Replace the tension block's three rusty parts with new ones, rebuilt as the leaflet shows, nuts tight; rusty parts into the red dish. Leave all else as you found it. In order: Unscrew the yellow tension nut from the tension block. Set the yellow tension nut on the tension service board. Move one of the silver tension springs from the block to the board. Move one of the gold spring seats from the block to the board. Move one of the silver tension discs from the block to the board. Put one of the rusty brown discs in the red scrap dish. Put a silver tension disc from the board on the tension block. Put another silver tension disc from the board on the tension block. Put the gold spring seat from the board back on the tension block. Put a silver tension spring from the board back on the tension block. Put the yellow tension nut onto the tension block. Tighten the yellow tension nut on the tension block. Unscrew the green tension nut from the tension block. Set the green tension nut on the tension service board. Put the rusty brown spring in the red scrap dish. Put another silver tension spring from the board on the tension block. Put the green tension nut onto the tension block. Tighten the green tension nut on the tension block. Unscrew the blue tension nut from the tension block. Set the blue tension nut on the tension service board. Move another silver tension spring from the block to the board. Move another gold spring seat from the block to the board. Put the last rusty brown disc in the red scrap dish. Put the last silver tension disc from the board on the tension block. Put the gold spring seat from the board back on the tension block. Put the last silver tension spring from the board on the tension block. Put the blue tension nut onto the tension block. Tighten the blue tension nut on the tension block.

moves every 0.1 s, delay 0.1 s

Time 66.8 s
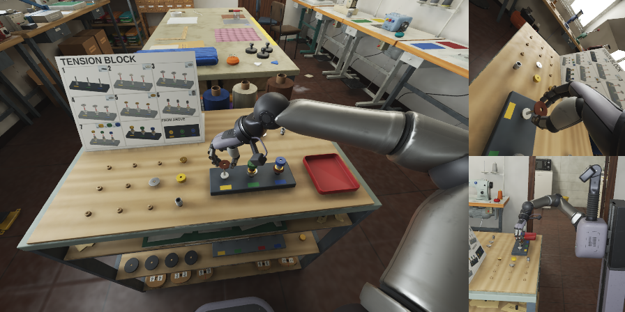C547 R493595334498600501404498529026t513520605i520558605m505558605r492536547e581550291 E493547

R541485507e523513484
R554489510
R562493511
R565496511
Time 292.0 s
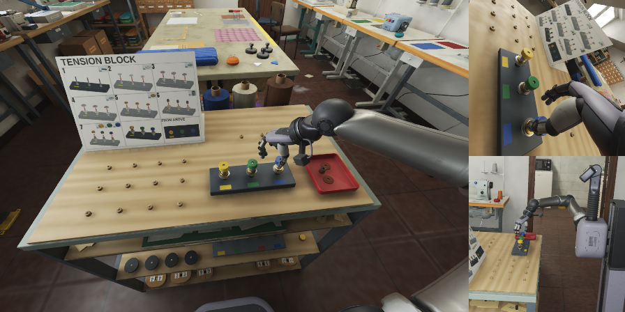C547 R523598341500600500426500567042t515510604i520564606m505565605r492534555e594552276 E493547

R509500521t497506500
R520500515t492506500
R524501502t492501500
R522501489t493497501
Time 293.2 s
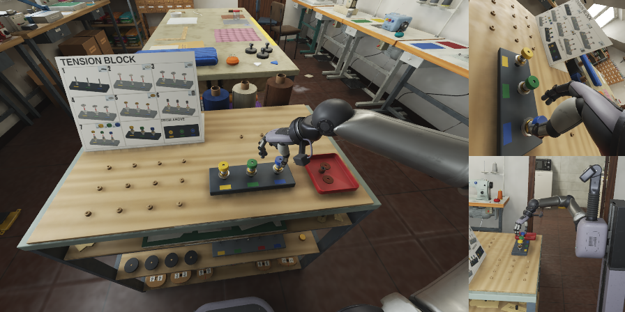C547 R522598342500600500426500567047t516505605i520564606m505565605r492534555e594552276 E493547

R509500521t500511500
R520500515t495510500
R524500503t491506500
R522501490t491499500
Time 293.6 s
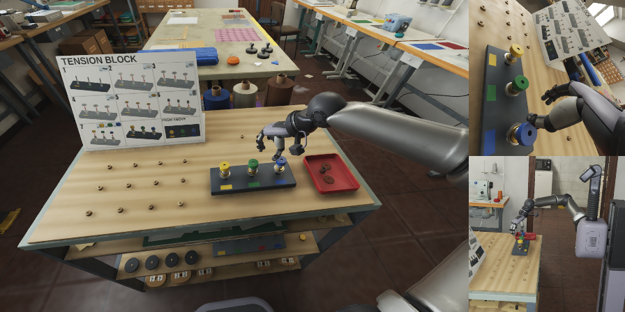C547 R526597347499600500426500568031t520521604i520564606m505565605r492534555e595553276 E493547

R513501480500500499500t492493500
R503501475t495488501
R488501475t499486502
R477500478t505487502
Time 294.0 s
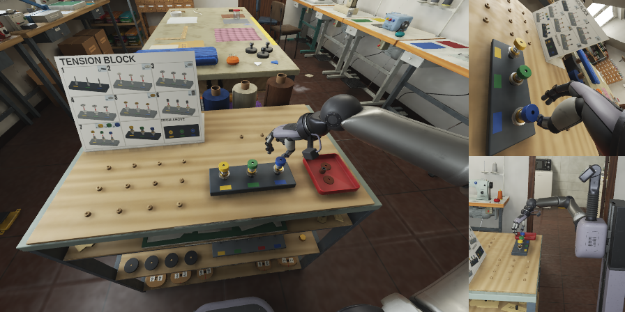C547 R529598341500600500426500568033t503519603i520564606m505565605r492534555e597556271 E493547

R471499491t510493502
R474499505t510499501
R487500520t505503500
R502501528t501505500e490498515
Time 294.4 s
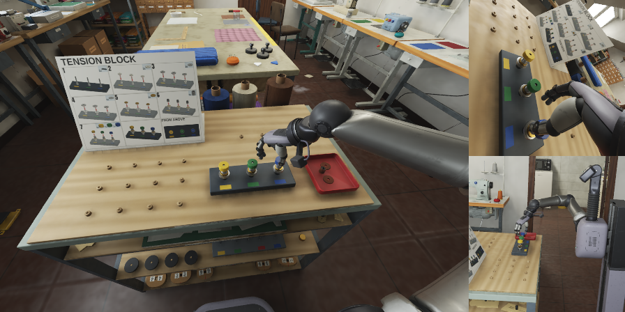C547 R521598341501600500426500568043t513509605i520564606m505565605r492534555e594551276 E493547

R516500527e498507509
R526500520t496504500
R529501506t493499500
R525501491t494496500
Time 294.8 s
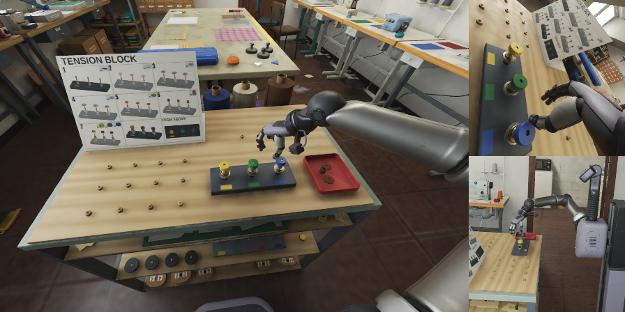C547 R528598348500600500427500568035t514517604i520564606m505565605r492534555e594554277 E493547

R510499479t497497500
R495499473t500499500
R483500474
R475500479t503500500
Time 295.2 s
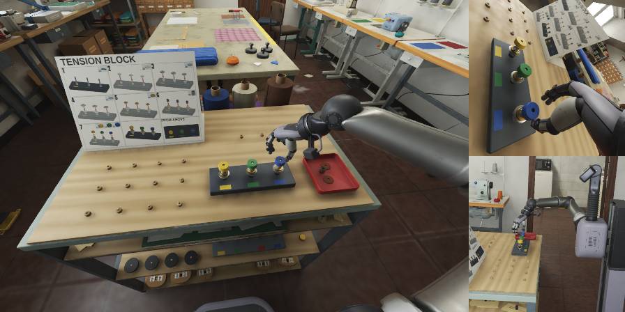C547 R530598342500600500426500568039t508513604i520564606m505565605r492534555e598557272 E493547

R472499491t506502500
R474499505t505504500
R487500520t502502500
R501500528t500501500
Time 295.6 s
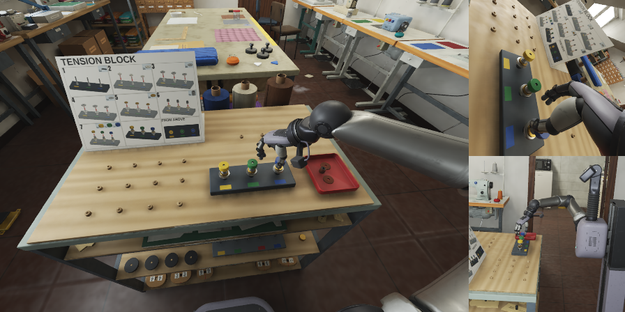C547 R522598339501600500426500568038t513514604i520564606m505565605r492534555e594552276 E493547

R516500527t499500500
R526500520
R529501506t495497500
R525501492t495494501
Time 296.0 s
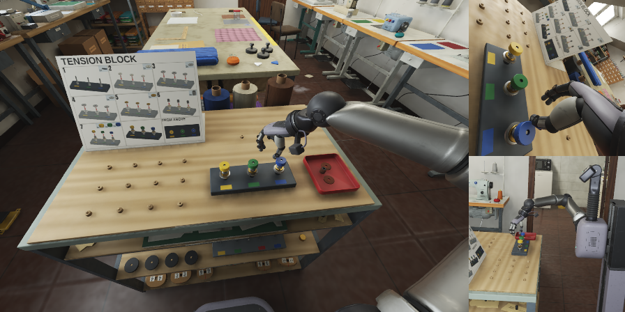C547 R527598348500600500426500568034t514518604i520564606m505565605r492534555e595553277 E493547

R510499479
R495499473t500499500
R482499474e505504493
R475500480
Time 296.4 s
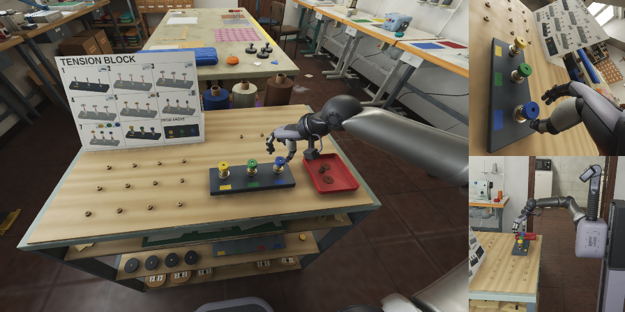C547 R530598341500600500426500568040t510512605i520564606m505565605r492534555e598556272 E493547

R472500492t503503500
R475499506t504505500
R487500519t501502500
R501500528
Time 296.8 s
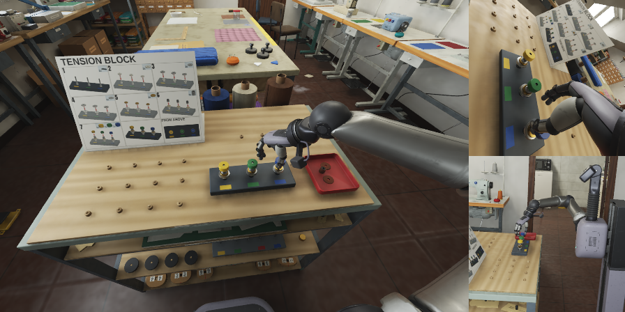C547 R522598340501600500426500568038t513514605i520564606m505565605r492534555e594552276 E493547

R516500527
R526500520
R529500506t495497500
R525501492t494494501
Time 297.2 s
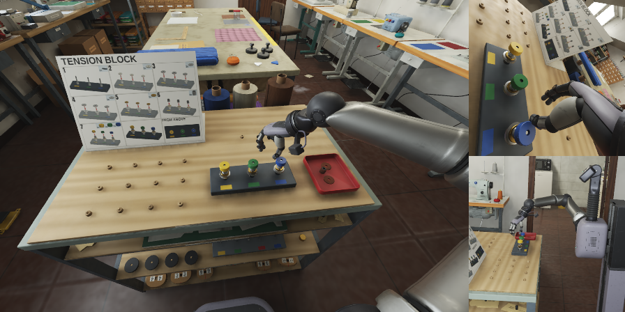C547 R527598348500600500426500568034t515518604i520564606m505565605r492534555e595554277 E493547

R510499479t498496500
R497499474t500499500
R493499479
hold
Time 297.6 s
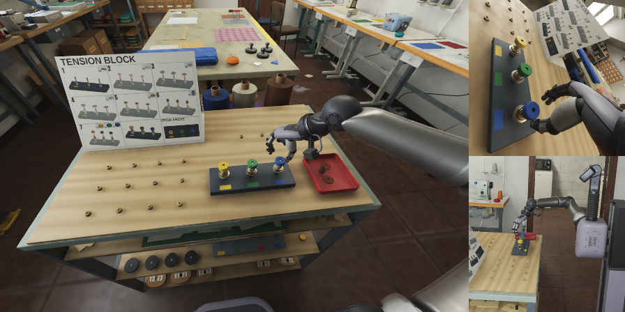C547 R530598342500600500426500568039t510513604i520564606m505565605r492534555e598557272 E493547

Rt503502500
hold
Rt502502500
hold
R497500496500496500500t502502500
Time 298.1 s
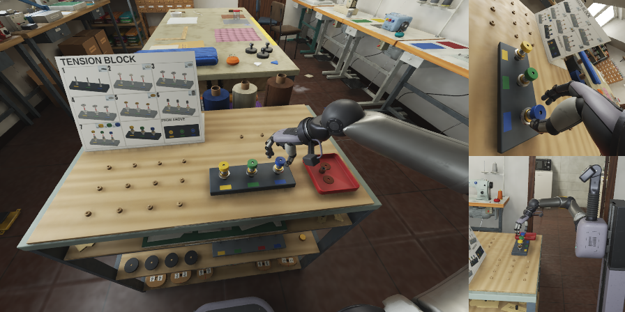C547 R530598340500600500426500568039t512513605i520564606m505565605r492534555e598557271 E493547

R494500491500489500500t502503500
R496500491500483500500
R504500497500479500500
R508500502500482500500t499500500
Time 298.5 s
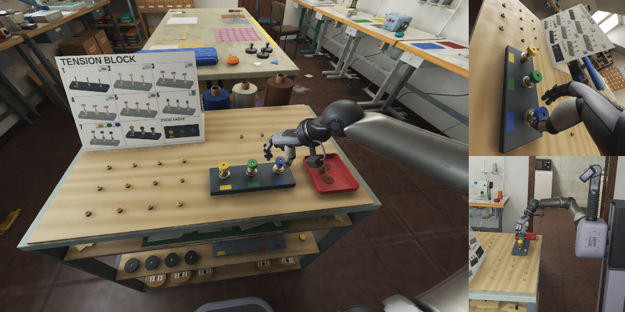C547 R529598338500600500418500557037t514515605i520564606m505565605r492534555e599558272 E493547

R507501503500488500500t499499500
hold
hold
Rt499505500i500494500m500495500
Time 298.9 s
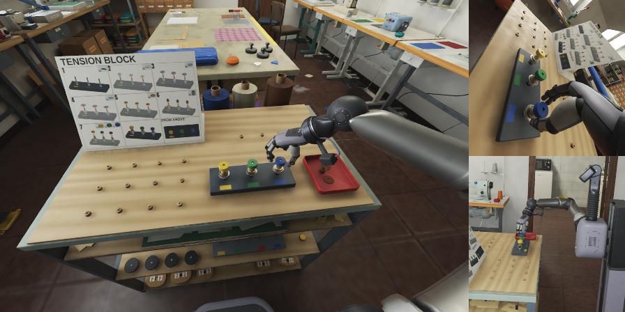C547 R531599338500600500411500545037t513515605i520564606m505565605r492534555e599559272 E493547

hold
Ri500494500m500495500
Rt500504500i500494500m500494500
Rt500504500m500495500
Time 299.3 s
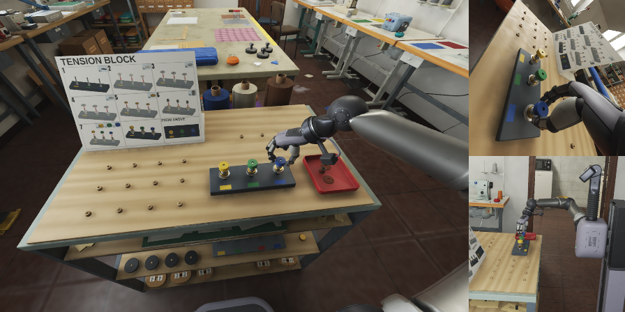C547 R531599338500600500411500545027t513519605i520558606m505560605r492534555e599559272 E493547

Rt500501500i500498500m500499500
Rt501511497i499494498m500495498r500500499
Rt502521493i499489496m500491496r500500497
R499499499500512500500t502522492i499488496m499490496
R499499500500532500500t502521493i499488496m499490496e505503491
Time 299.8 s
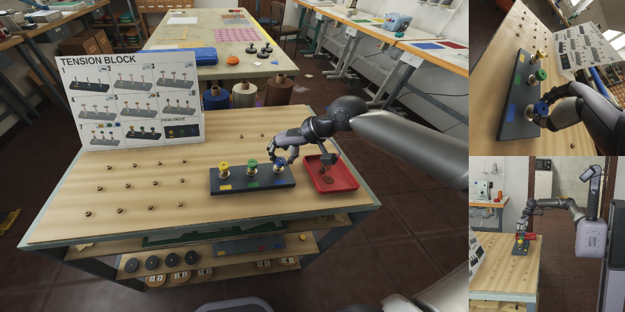C547 R531599338500600500411500546021t513523604i520555605m506556605r492534553e599559272 E493547

R499499500500550500500r500500498
R499499500500560500500r500500498
R499498500500564501500t503518494i498490497r500500498
R499499500501567501500t504516495m500491497r500500498
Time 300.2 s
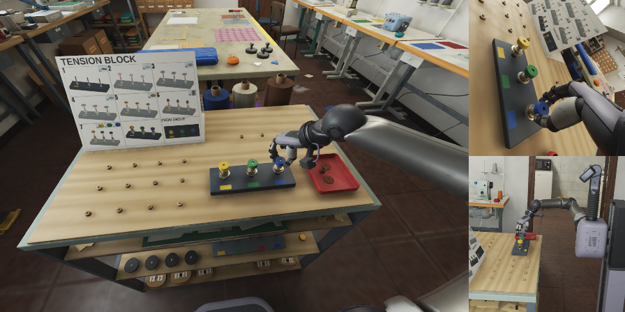C547 R531599338501600499449502586020t511523604i521554605m505556605r492534551e599556270 E493547

R499498500502560501500t505515496i498491498m500492497r500500498e476464515
R499498500502540500500t505513497i498492498m500493498r500501498
Rt506512497i498493498r500501498
hold
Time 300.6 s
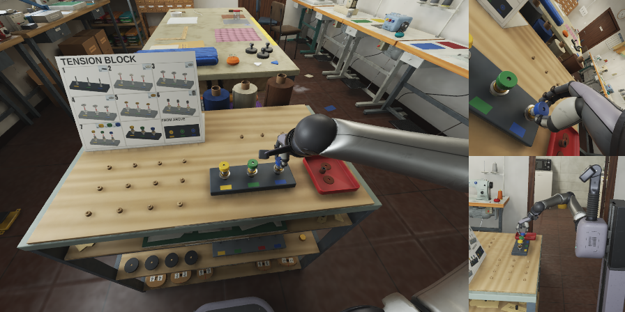C547 R531599338500600500509500600020t509523604i521554605m505556605r492535548e593546274 E493547

R500499499500502500500t507511497i498494498m500494498r500501499
Rt508510498i498495498m500495498
Rt508509498
Rt506508499i498495499m500496499
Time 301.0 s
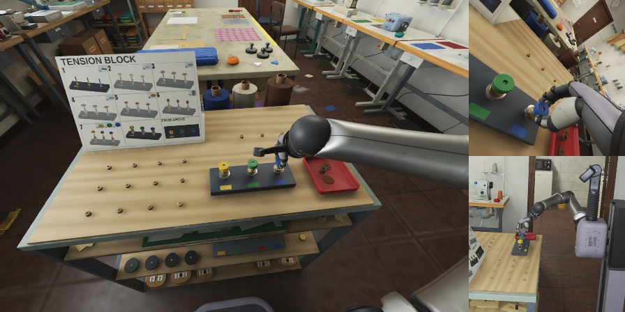C547 R531599338500600500511500599020t510522604i521554605m505556605r492536547e592546274 E493547

Rt502503500i499498500m500498500
Rt499500500i501500500m500501500
Rt499498500i500502500m500502500
Rt499497500i500503500m500503500
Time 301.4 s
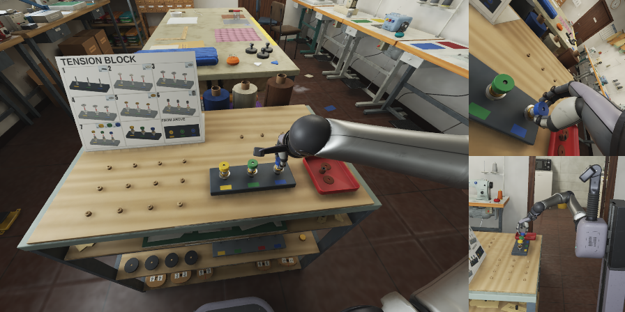C547 R531599338500600500511500599023t510521604i521556606m505558606r492536547e592546274 E493547

Rt500496500i500504500m500504500
R499499500t501493500i499509500m500506500r500499503
Rt502495500r500498505
Ri499505500r500498506
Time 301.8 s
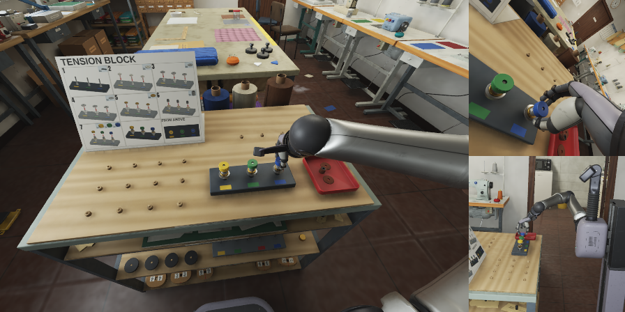C547 R531599339500600500511500599036t511515605i521564606m505563606r492535550e592546274 E493547

Rt502499500r500499505
Rt501498500m500501500
R499495499500497500500t501490500i500509500m500509500r500500502
R499490499500494500500t500484500i500515500m500516500
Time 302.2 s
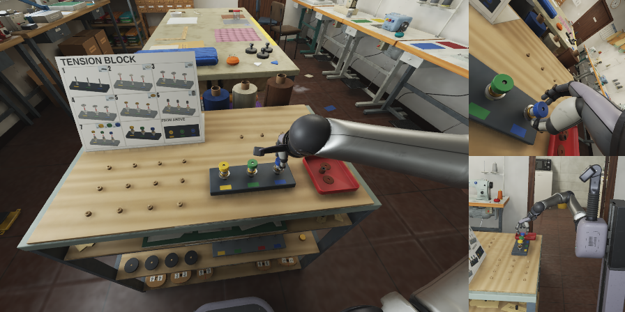C547 R531598338500600500509500600047t512510605i520569606m505569606r492534555e592546274 E493547

R501480498500489500500r500500501
R504471496501484500500e513513487
R512464490501481500500e521528483
R520461483501480500500e525539481
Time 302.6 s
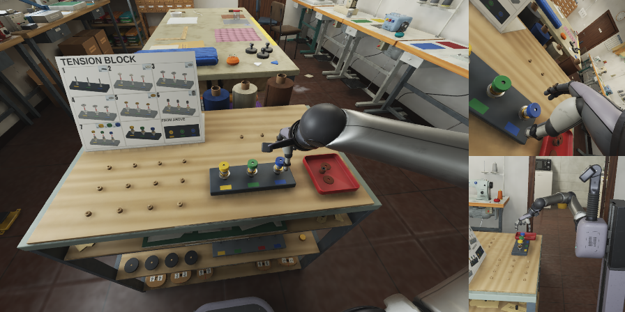C547 R533590337500600501494499600069t512499605i520580606m505580606r492534555e596550270 E493547

R526464479501479500500e524543480
R528469477501479500500e519539480
R525477479500479500500e515533481
R521484482500480500500e511528484
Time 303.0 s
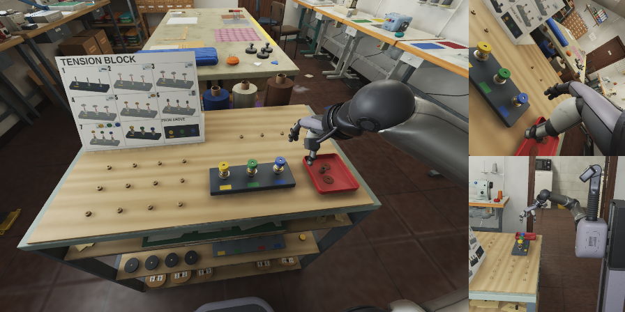C547 R541579330499600502470498595070t512498604i520580606m505580606r492534555e603564263 E493547

R516491487500483499500e507522490
R510498492500488499500e504515494
R505501496e502508496
R501501499500497500500
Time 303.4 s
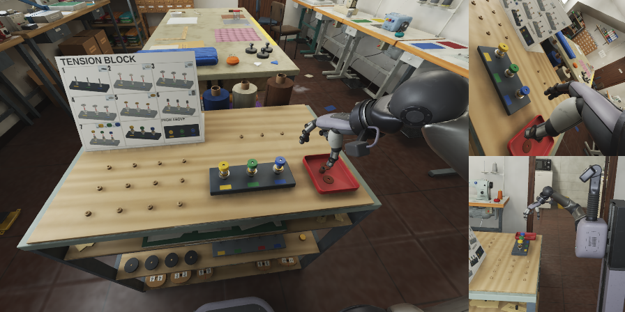C547 R546577327499600502455498589070t512498604i520580606m505580606r492534555e605569260 E493547

hold
hold
hold
hold
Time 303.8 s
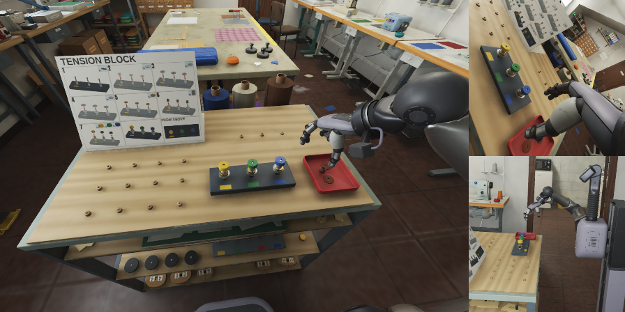C547 R546577327499600502454498589070t512498604i520580606m505580606r492534555e605570260 E493547

hold
hold
hold
hold
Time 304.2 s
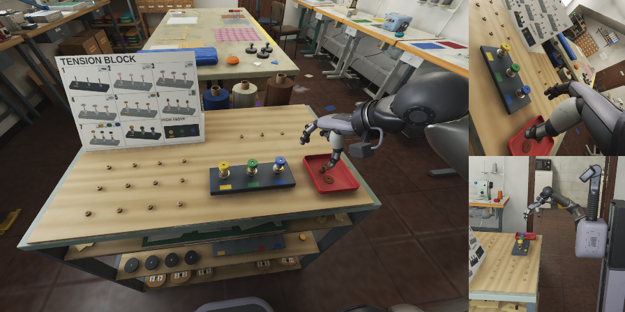C547 R546577327499600502454498589070t512498604i520580606m505580606r492534555e605570260 E493547

hold
hold
hold
hold
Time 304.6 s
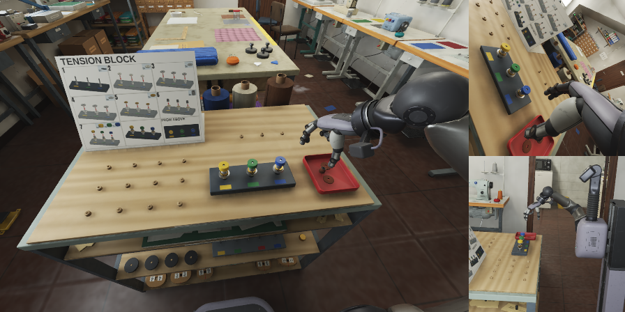C547 R546577327499600502454498589070t512498604i520580606m505580606r492534555e605570260 E493547

done
